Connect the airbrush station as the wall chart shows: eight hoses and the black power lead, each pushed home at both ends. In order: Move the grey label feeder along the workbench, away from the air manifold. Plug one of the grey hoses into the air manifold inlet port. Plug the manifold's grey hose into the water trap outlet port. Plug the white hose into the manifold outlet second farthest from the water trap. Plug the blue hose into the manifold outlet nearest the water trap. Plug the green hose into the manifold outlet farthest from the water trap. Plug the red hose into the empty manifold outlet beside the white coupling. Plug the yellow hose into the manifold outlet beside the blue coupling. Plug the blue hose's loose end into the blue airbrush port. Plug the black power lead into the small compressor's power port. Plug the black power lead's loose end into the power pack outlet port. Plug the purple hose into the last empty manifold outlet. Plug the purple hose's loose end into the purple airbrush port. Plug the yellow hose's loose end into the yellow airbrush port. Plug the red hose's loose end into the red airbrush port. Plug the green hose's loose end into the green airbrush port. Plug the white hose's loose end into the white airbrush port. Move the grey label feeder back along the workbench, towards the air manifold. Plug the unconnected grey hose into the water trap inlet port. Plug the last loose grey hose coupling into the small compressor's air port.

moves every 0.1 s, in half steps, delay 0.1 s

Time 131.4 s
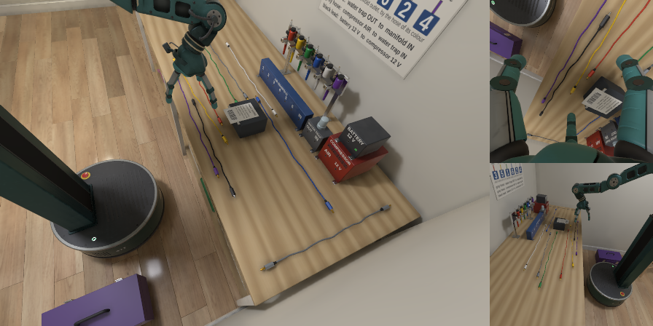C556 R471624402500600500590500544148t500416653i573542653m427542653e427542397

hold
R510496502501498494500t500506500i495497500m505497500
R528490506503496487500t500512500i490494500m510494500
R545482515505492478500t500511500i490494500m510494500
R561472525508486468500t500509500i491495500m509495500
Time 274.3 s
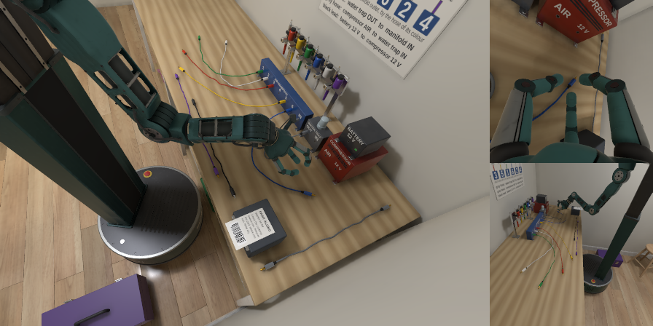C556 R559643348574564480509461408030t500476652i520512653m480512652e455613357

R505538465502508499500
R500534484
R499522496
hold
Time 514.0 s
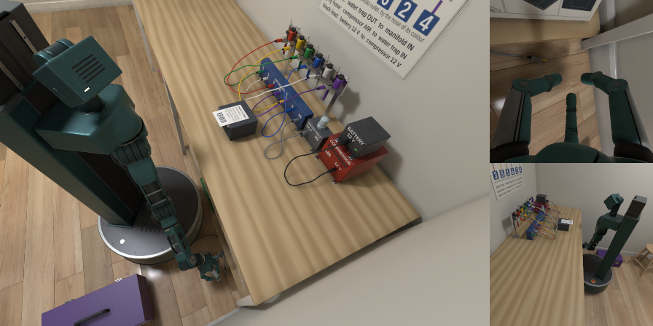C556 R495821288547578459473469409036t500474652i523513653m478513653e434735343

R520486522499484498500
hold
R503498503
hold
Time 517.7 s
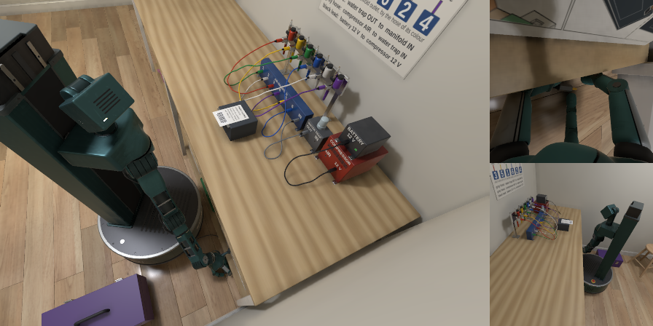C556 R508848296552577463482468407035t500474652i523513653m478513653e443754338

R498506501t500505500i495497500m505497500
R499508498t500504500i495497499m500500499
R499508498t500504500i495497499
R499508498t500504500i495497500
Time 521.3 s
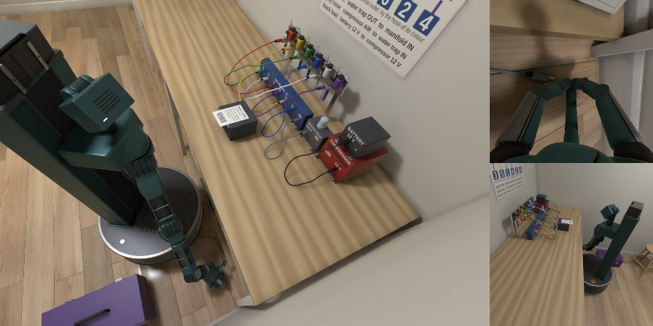C556 R502842279553576462480467408000t500492654i506503653m491505653e442750329

R500482500t500507497m505497497e502480499
Rt500506497
Rt500506497
Rm505497497
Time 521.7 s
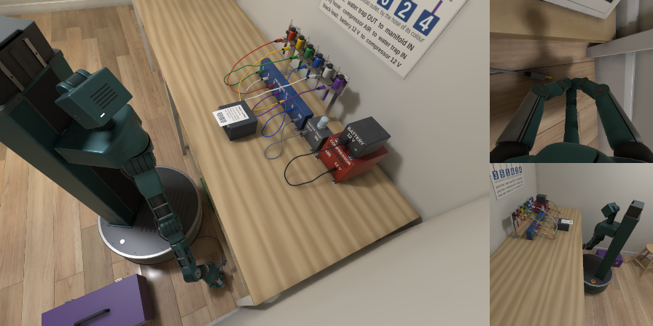C556 R502838279553576462480467408000t500492654i506503653m493504653e442746329

hold
hold
R499504508500512500500t500504497i496498497m503498497
R498508517500522500500t500496498i504502498m497502498
R496512524500530500500t500487498i512507499m491505499
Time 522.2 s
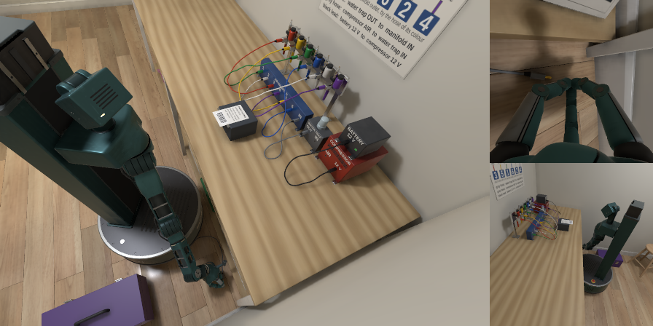C556 R502838279552576460477467408000t500492654i506503653m492504653e442748330

R498512523500536500500t500485499i514508500m489506500
R497514525500538500500m491505501
R499512527500538500500
R497510525499536498500t500499500
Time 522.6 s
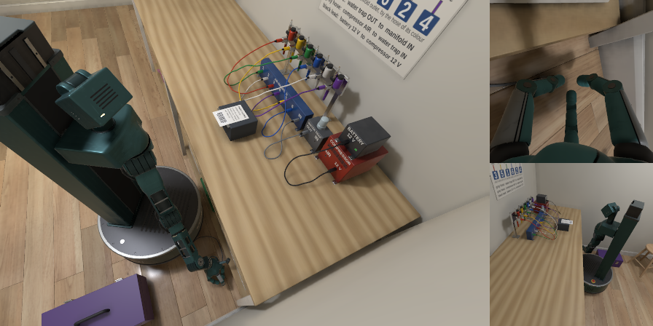C556 R501841284540576449456467416026t500478652i518510652m483510652e438752342

R501510523499532498500
R508514516500518500500t500501500
R514518511500506500500i499499500
R515518506
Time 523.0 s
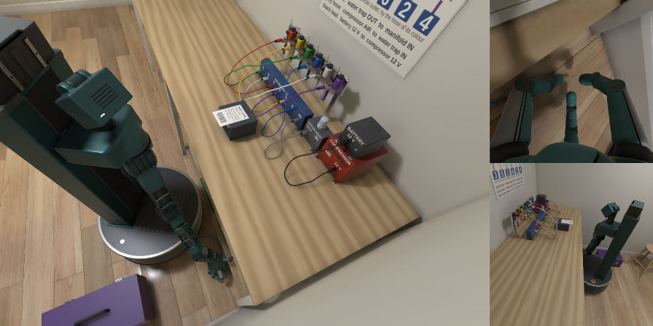C556 R501844289528576442439467428029t500477652i520512652m481511652e438754348

R509518505t500501500
R507516502t500502499i496497498m504497498
R504516502t500501501i498499500m502499500
R503514500t500502499i496497498m504498498
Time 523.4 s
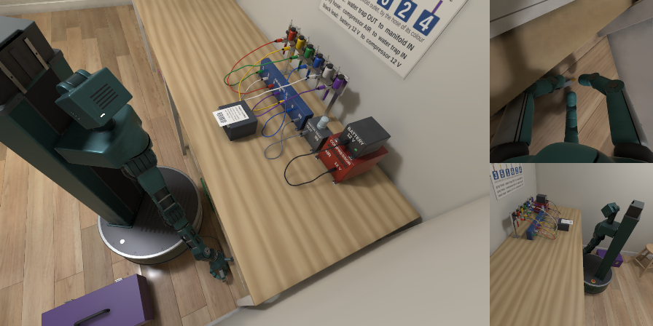C556 R503848289528576442439468428025t500479652i518511652m482511652e442752344

R500510500t500513494i483490491m516491491
Rt500523488i471483480m529484480
Rt500522487i473484479m527484479
Rt500513494i490494494m520489487
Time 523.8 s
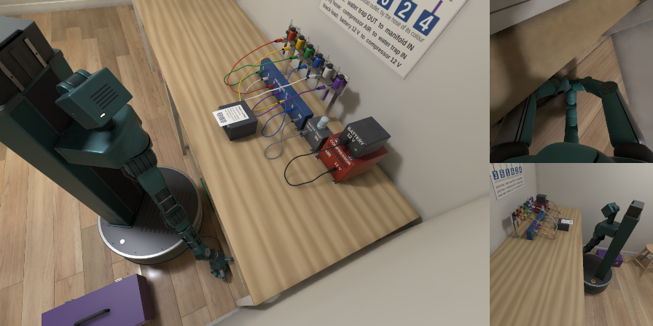C556 R503850290528576441439467428001t500488648i503502644m490506648e445751342

Rt500515492i489494492m524486482
Rt500517490i486492489m526485479
Rt500519488i482490485m529484475
Rt500522487i480489483m531482473
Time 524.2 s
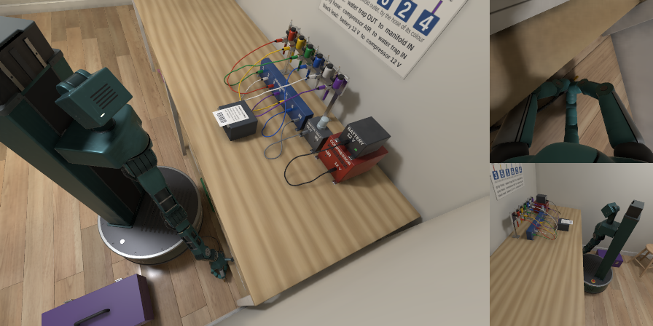C556 R503850290528576441439467428000t500489648i501501644m490506649e445751342

Rt500522486i480488482m531482472
Rt500523485i479488481
R500502500t500524484i479488480m532482471
Rt500524483i478487479m533481469
Rt500525483
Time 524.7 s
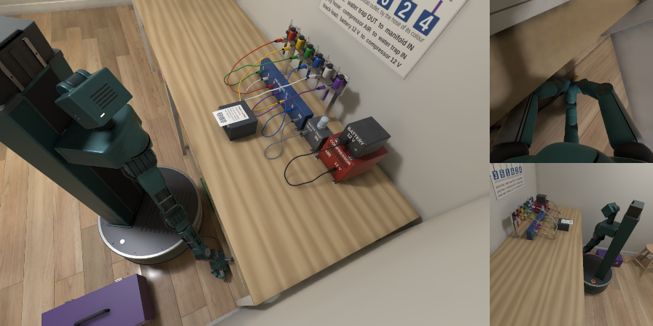C556 R503850290528576441439467428000t500490648i501501644m490506650e445751342

Rt500525482i477486477m534480467
R498498494
R495490481t500526481i475486475m535480465
R495480465499504498500
R497472456496506498500t500528479i474485473m537479462
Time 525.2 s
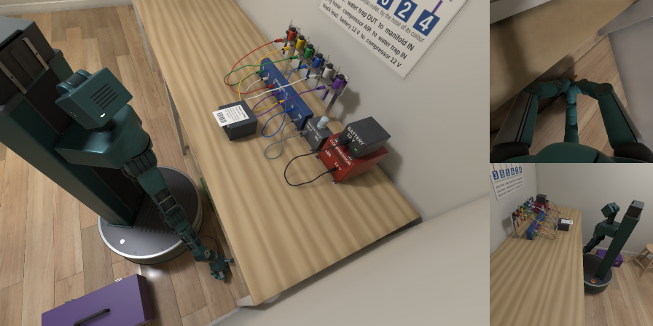C556 R502848287528576441438467428000t500490648i501500644m490506650e444751341

R501470450493506498500
R504470448492508496500t500525484i477487479m533481469
R505470447492510496500t500520488i483490485m528484476
R508468447493510498500
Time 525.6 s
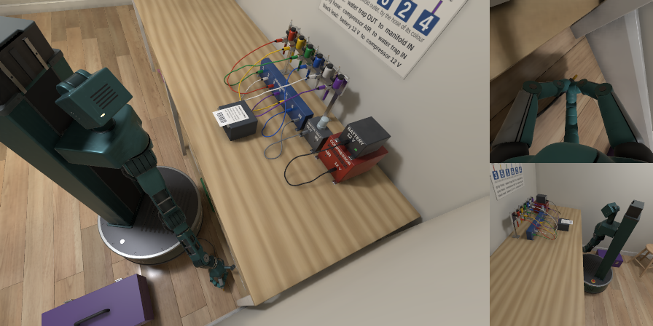C556 R503842276527573436434466433000t500490648i501500644m490506650e443751339

R511468450492510499500
R512468451490510498500
R510474458492508496500
R508476462495508497500
